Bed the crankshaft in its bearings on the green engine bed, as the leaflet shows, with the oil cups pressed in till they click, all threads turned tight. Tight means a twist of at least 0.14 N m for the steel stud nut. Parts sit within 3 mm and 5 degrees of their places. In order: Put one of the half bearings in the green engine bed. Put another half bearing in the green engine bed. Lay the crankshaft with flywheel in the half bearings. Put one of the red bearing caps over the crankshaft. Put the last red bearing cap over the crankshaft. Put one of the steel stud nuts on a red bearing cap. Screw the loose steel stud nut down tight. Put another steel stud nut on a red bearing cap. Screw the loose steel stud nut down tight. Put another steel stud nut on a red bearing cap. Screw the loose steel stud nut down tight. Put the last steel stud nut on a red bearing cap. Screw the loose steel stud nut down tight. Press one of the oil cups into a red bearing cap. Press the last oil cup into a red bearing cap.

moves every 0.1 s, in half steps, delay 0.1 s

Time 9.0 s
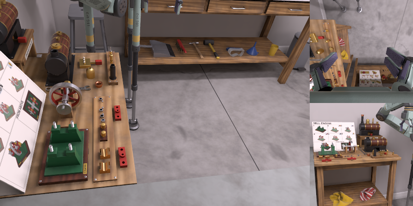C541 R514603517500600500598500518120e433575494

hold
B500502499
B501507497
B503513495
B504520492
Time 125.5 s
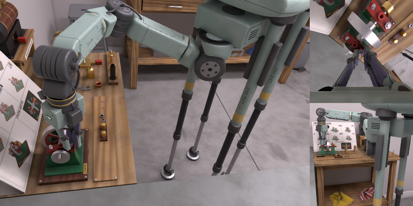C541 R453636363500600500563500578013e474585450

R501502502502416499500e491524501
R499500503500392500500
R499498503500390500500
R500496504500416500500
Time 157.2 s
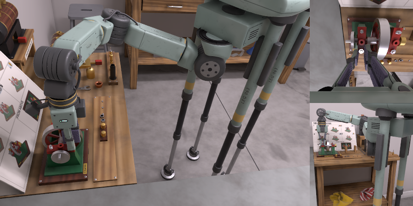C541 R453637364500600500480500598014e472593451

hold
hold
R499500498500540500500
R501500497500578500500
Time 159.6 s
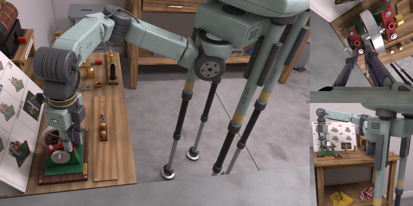C541 R453637364500600500511500599018e472591451

R499500503500432500500
R500500500500480500492
R499500498500540500500e500500500
R501500497500584500500
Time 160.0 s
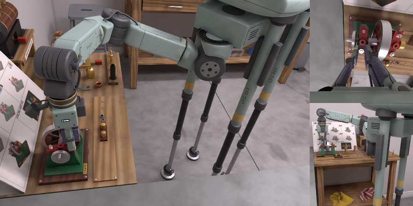C541 R453637364500600500473500596017e472593451

R500500496500604500500
R500500496500602500500
R501500497500566500500
R500500500500518500510
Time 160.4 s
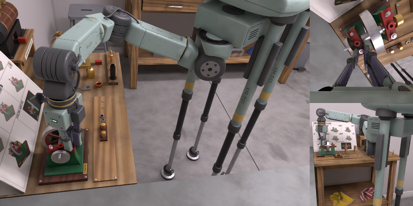C541 R453637363500600500538500592013e472590450

R501500502500462500505
R502500503500416500500
R500500504500396500500
R500500504500400500500
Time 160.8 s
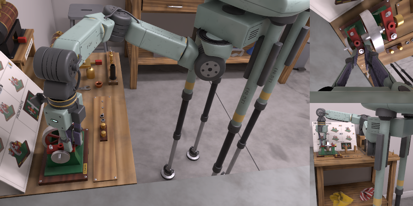C541 R453637363500600500520500598018e472591451

R499500503500434500500
R500500500500478500492
R499500498500538500500
R500500496500584500500
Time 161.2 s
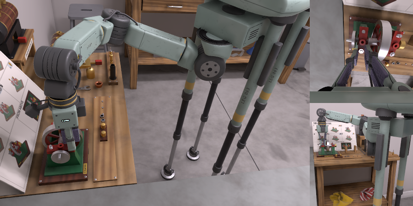C541 R453637364500600500473500596015e471593451

R500500496500606500500e504486495
R498500497500602500495
R499500498500568500500
R500500500500518500510
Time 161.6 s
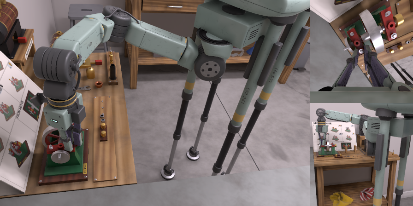C541 R453637363500600500544500590014e473590450

R501500502500462500504
R501500502500416500500
R500500504500394500500
R500500504500398500500
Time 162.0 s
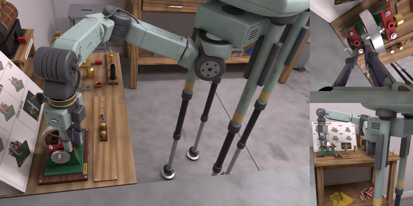C541 R453637363500600500510500599018e472592451

R499500503500434500500
R500502500500480500492
R499500498500538500500
R501500497500584500500
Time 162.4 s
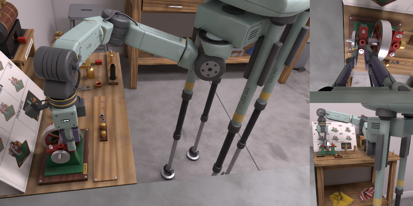C541 R453637364500600500473500596015e471593451

R500500496500604500500
R500500496500604500500e505486497
R501500497500566500497
R500500500500520500505
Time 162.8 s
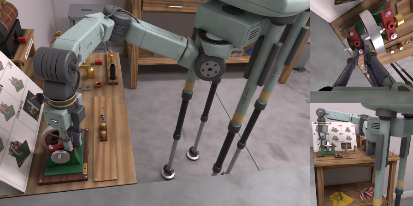C541 R453637363500600500544500590012e473590450

R501500502500466500500
R501500502500426500500
R499500503500408500500
R500500504500410500492
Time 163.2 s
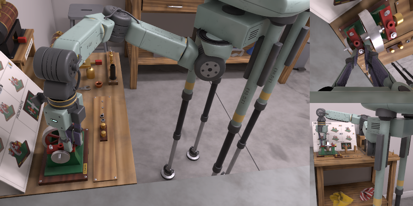C541 R453637363500600500515500599018e472592450

R500500504500442500500
R501500502500476500500
R500500500
hold
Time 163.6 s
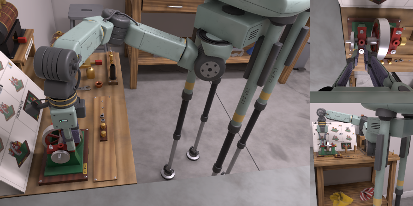C541 R453637364500600500480500598014e472593451

hold
R502500499500540500500
R501500497500578500500
R501500497500596500500
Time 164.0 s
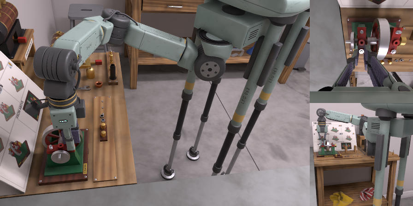C541 R453637364500600500499500600013e472591451

R501500497502588499500
R501500497502558499500
R502500499500516500510
R503500501500462500505e495514499
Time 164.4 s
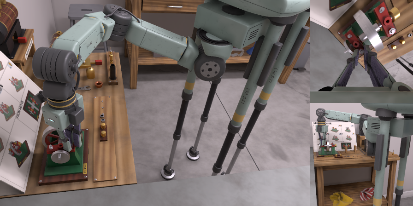C541 R453637363500600500547500588013e473589450

R502500503500416500500
R500500504500394500500
R499500505500400500500
R499500503500436500500
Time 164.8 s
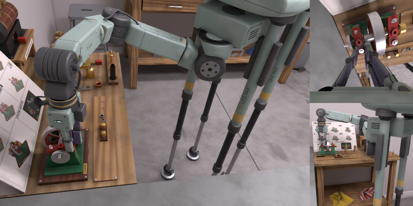C541 R453637364500600500500500600018e472592451

R498502501500480500492
R499500498500536500500
R500498496500582500500
R500498496500604500500
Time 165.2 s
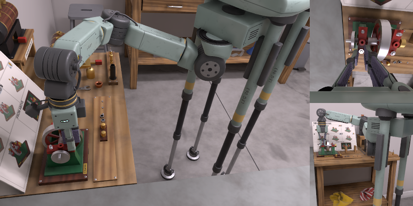C541 R453637364500600500483500598014e471593451

R500498496500600500495
R498498497500566500500
R499498498500522500510
R500498500500464500504
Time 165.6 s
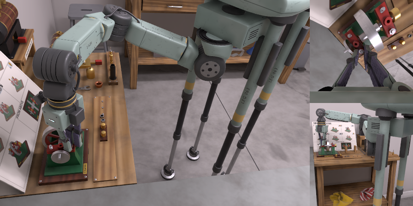C541 R453637363500600500547500588014e473589450

R501498502500418500500
R502500503500396500500
R500502504500400500500e492526502
R500500504500434500500
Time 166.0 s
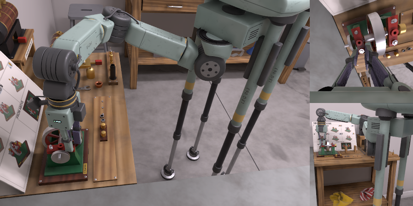C541 R453637363500600500501500600018e472591450

R499502503500480500492
R500500500500536500500
R500500496500582500500
R500500496500604500500
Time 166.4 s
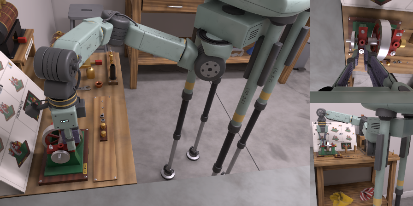C541 R453637364500600500483500598013e471593451

R500500500500492500500
R502500503500446500496
hold
hold
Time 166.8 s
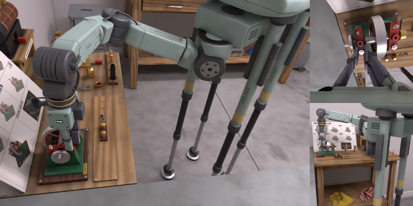C541 R453637364500600500497500600013e472592451

hold
R500500500500500500500
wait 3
R500500500500500500506
hold
